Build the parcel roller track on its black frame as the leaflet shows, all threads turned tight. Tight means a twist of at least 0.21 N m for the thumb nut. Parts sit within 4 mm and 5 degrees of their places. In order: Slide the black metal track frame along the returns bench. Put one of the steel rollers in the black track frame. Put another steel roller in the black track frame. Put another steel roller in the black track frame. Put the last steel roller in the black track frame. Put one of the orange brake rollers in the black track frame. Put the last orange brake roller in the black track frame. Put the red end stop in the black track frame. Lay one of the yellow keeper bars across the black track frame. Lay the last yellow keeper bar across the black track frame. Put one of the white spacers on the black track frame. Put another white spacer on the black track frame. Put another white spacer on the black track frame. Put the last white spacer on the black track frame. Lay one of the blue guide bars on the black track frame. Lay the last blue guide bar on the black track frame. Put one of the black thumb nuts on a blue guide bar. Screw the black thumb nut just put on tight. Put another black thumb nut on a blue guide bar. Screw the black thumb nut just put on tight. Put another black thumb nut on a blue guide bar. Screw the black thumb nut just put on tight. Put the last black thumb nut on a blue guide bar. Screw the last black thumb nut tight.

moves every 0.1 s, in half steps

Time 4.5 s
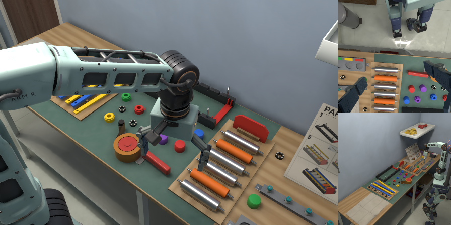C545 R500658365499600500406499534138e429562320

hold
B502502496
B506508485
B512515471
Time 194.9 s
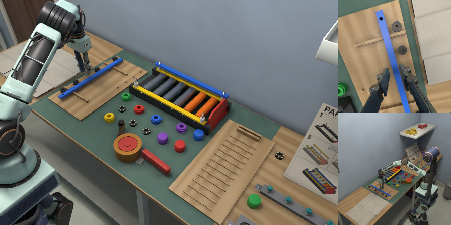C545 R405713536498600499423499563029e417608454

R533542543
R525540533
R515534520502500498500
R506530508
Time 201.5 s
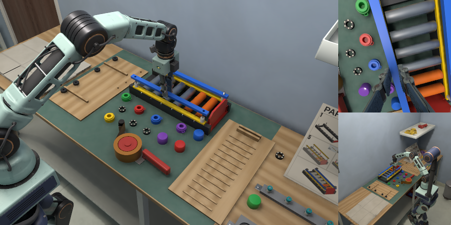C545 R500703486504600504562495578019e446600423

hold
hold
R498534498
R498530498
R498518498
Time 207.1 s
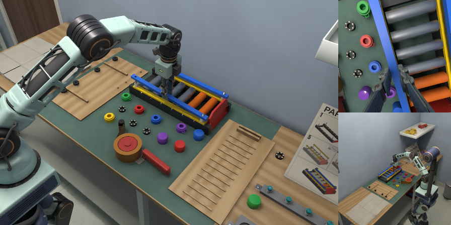C545 R500706486498600506563497578019e448602421

R500514498
R500514500
hold
hold
R498506500
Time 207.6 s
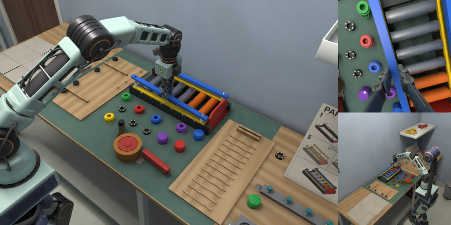C545 R500706486497600507563497578019e449602421

R498498502
R498496502
hold
R496506500
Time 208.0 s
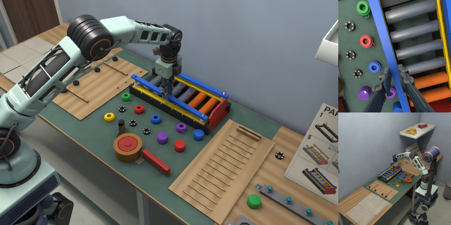C545 R500706486497600506563497577019e448602421

R496514500
R496512500
hold
R496504498502500504500
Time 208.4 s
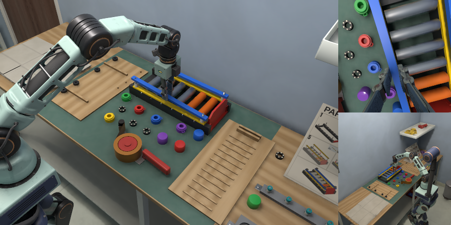C545 R500708486499600505563497577019e448602422

hold
hold
R500496498
R502488496
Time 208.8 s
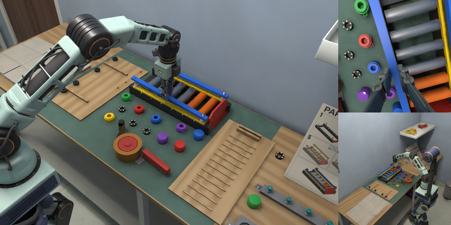C545 R500707486499600505563497577019e448602422

R502488496
hold
R500504496
R500514496
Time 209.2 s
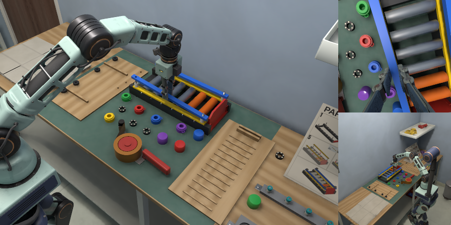C545 R501706486498600506563497577019e448602421

R500514496
hold
hold
R500508498496500504500
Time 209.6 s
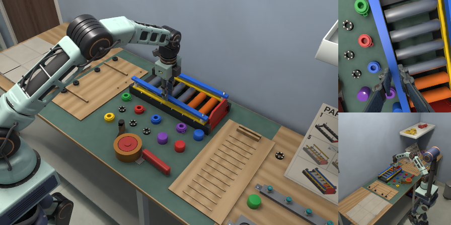C545 R500708486499600506563496577019e448602422

R502510500494500506500
R502512500
R502512500500502504510
hold
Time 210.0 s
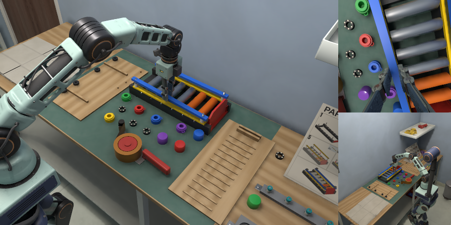C545 R501709486496600502563501577022e449605424

hold
hold
hold
hold
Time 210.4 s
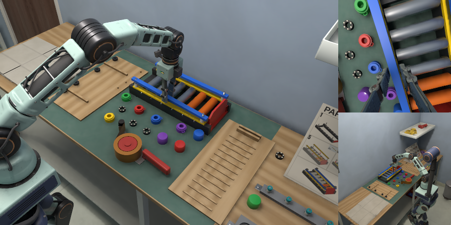C545 R501710486495600503564501577029e450606424

R500500500
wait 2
R494500504
R484498512
R473496523500498498500
R463496529
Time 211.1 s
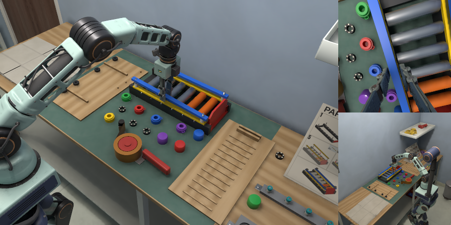C545 R498709489496600503563500577029e448605425

R455496533498500498500
R455496535498500498500
R453496537e480494517
R455494535498500498500e482496517
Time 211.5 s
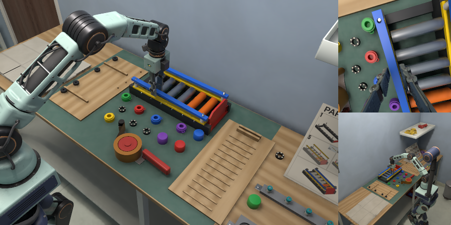C545 R488708497497600502563500578029e443603429

R457494533
R457496533
R469498525500500498500
R482498515
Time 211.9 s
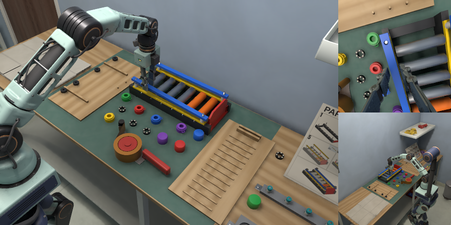C545 R479707503499600501563500578029e439602433

R490500506
hold
R500500500
hold
hold
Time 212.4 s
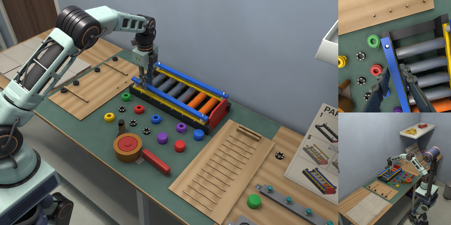C545 R478707504499600501563500578029e439602434

hold
hold
R502500502500500500471
hold
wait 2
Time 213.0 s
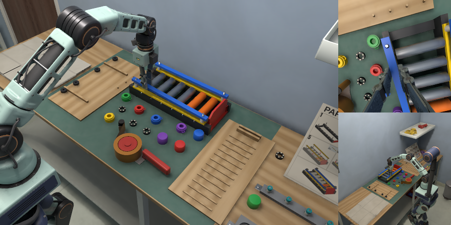C545 R478707504499600501563500578019e439602434

hold
hold
hold
hold
R500504500
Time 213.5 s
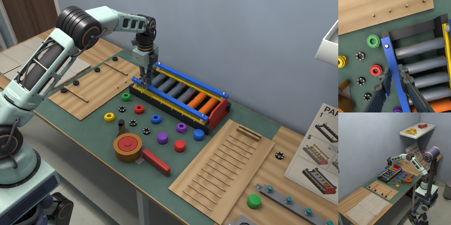C545 R478707504499600501563500578019e439602434

R500508500
R500510500
R500510500
R500508500
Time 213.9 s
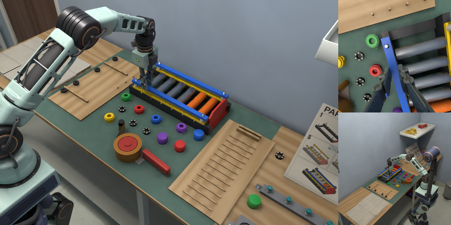C545 R478709504500600500563500578019e438603435

hold
hold
R500502500502498504510
hold
R500502500502500502500
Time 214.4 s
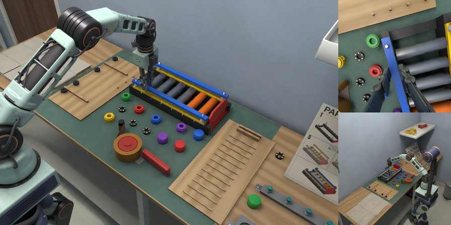C545 R478710504499600500563501578028e439603435

hold
R500498500500500500500
hold
hold
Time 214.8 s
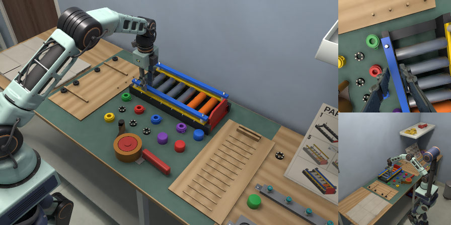C545 R478709504499600500563501578029e439603434

R500492500
R498482500
R488468500500494500500
R472460503500488500511
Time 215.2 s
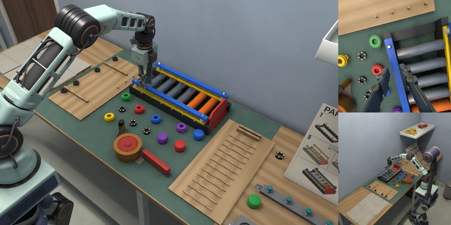C545 R477704504499600500560500580029e438601434

R448460508500478500500
R426470510500468500500
R410480513500460500500
R398490513500456500500e472472495
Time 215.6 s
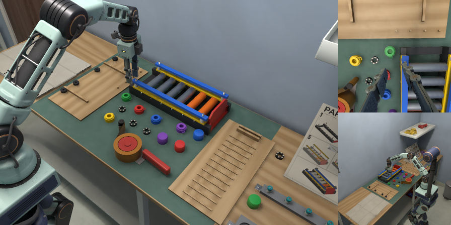C545 R460698507499600501538500592040e431593432

R398496513498456500500
R398500513498456500500
R398500515500456502500
R396500515500456502500
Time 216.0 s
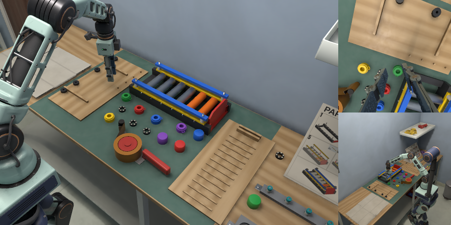C545 R437698510499600500505500600040e425589432

R396500513500454502500
R394502515500454500500e476496513
R400504513500456500500
R402512513498456500500
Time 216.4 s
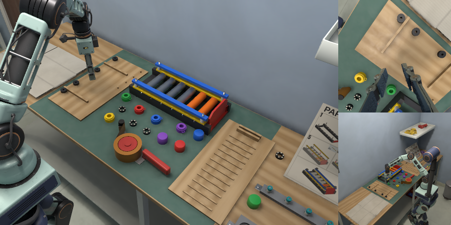C545 R415699513499600500471500596040e419587435

R402522513498456502500
R406534513500456502500
R410546513500456502500
R410552513500456500500
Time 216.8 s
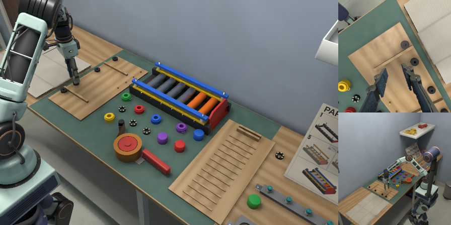C545 R394707516499600499441500581040e414591442

R418550512500460500500e483532539
R426544510502464502500e487532534
R448530508502474502500e489522524
R466518503500484500500
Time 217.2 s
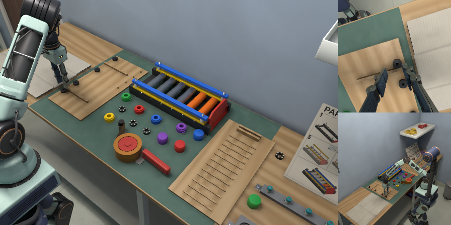C545 R380715517499600499423500564040e410597449

R484510502500492500500
hold
hold
R500498500
hold
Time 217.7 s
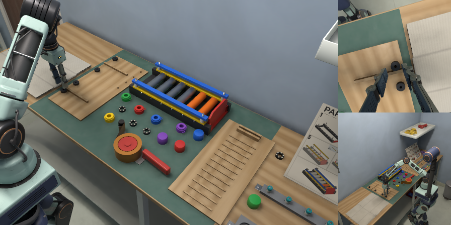C545 R379716518499600499422500563040e409598450

hold
R500508500
R498516502
R498526502
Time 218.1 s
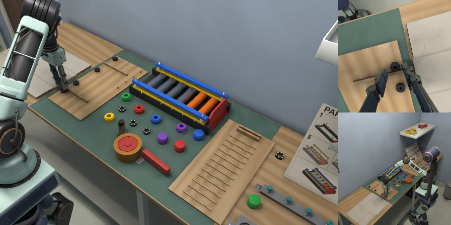C545 R379718518499600499422500563040e409599451

R500532504
R500530502
R500526500
R500518500
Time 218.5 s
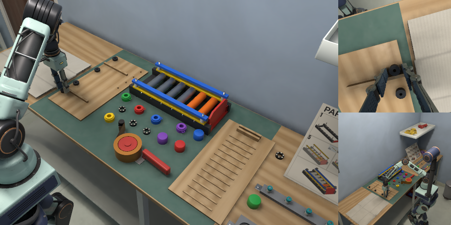C545 R379725518499600499422500563040e409602454

R500512500
hold
R500502500
R500500500500498500460
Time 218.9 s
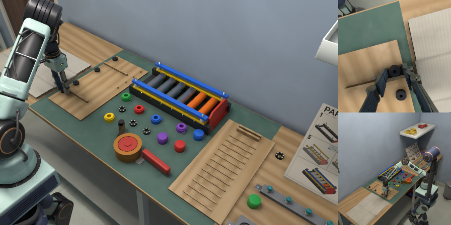C545 R379726518499600499422500563040e409603454

hold
hold
hold
hold
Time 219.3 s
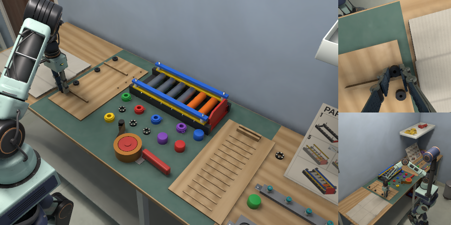C545 R379726518499600499422500562027e409603454

hold
hold
hold
R500490500
R502480500
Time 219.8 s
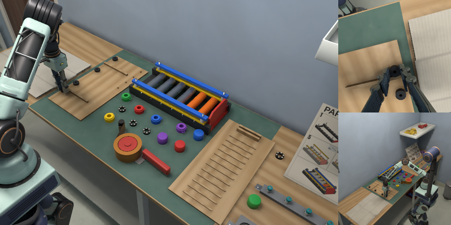C545 R379724518499600499422500562027e409603454

R514466496500494500500
R530458489500488500500
R553454478500476500500e541472461
R571456472500466500500e553474452
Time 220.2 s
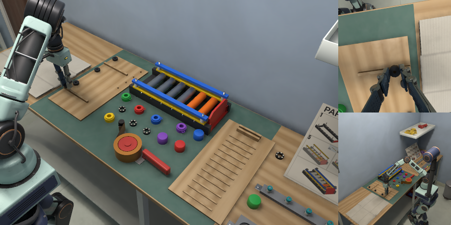C545 R387715515499600500414499551027e413597448

R587458467498460500500e556476448
R593460465498458500500e556478444
R595462463498456500500e554480442
R595462463498454500500e550484440
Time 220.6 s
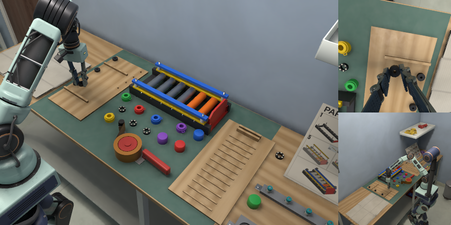C545 R408706507499600500402499520027e426592435

R595462465500454500500e546488443
R595466463498456500500e544490443
R597472463498456498500e544496445
R597478463500456498500
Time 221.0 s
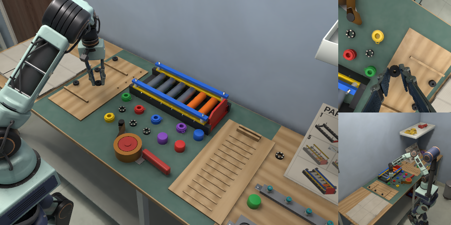C545 R429699499499600500401499487027e436590422

R599486461500454500500
R601490461498454500500
R601492463498456500500
R601494463500456498500e541520455
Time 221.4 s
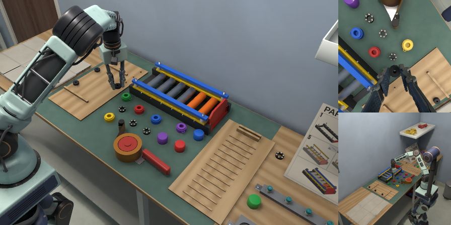C545 R451697491498600500411498454027e444592411

R601492461500454498500e541524453
R603492461500454500500e539526457
R603492461500454500500e535528461
R601494461500456498500e533528465
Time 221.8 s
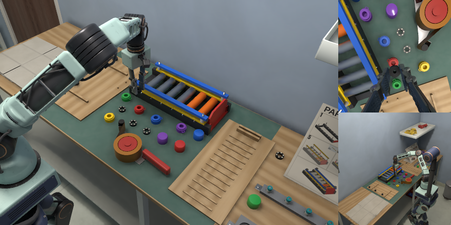C545 R473695482498600501432499427027e453598402

R601494461498456498500e531532469
R601494461498454498500
R601496463500454500500
R601498461500454500500
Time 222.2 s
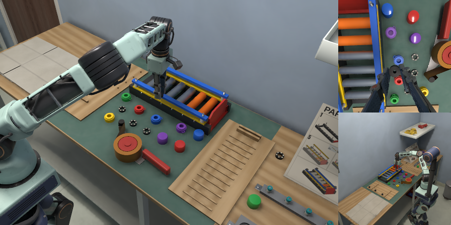C545 R495694474498600501460500408027e460605396

R599500461500456498500
R601500463500454498500e524544493
R603498461500454498500e524548501
R603500461500454498500e520548509
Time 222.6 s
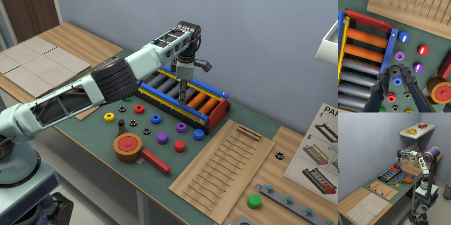C545 R518694465498600501493501400027e465615395

R595502465500456498500
R585506471500462498500
R567514478500470498500
R546520485500478498500
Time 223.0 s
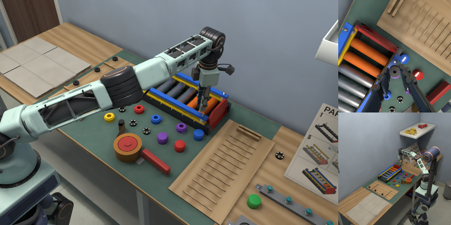C545 R534696459498600501519502402027e468626401

R524520493
R508514500500496498500
hold
R498502500
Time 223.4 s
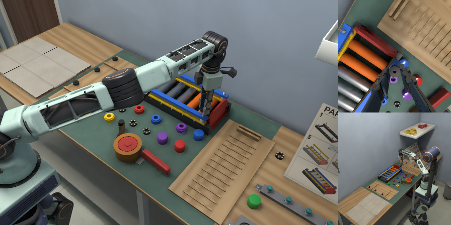C545 R536699458499600501523501403027e469629402

hold
hold
R502500504
R502502506
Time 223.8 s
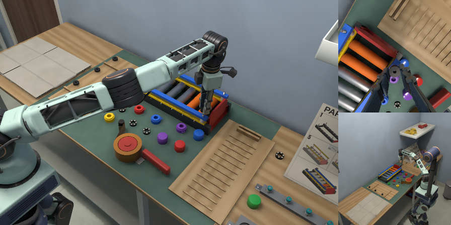C545 R536699458499600501523502403027e469629403

R502510504
R500516502
R500518500
R500516500
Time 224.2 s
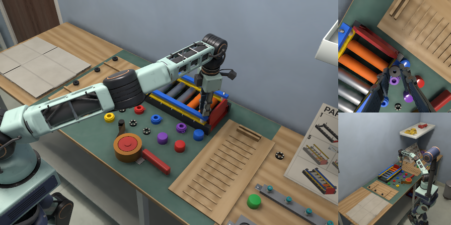C545 R536702459499600501523501403027e469630403

R500510500
hold
hold
hold
R500506500
